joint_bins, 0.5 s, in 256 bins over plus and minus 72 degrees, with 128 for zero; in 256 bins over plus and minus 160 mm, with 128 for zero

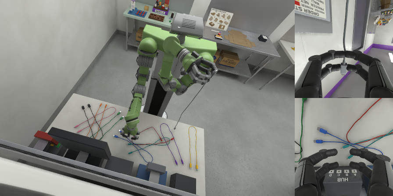R joints -4 -2 75 40 124 143 39, 556 -162 129, 5 0 -100, 0 100 0, 26, tips 18 -21 131, 18 21 131, -18 21 131, -18 -21 131. L joints -52 46 70 58 37 117 57, 439 139 744, 61 79 -7, -79 61 0, 0, tips 19 7 130, 18 -4 129, -18 -13 130, -18 14 130. Torso joints 738. Base. Camera 897 -90 1124, -59 -2 -81, -22 96 14

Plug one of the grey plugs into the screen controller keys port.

128 128 128 128 128 128 128 53 128 128 128 128 128 128 128 128 128 128 128 128 128 117 130 137 124 130 127 0 128 128 128 128 128 128 128 128 128 128 128 128 128 128 128 128
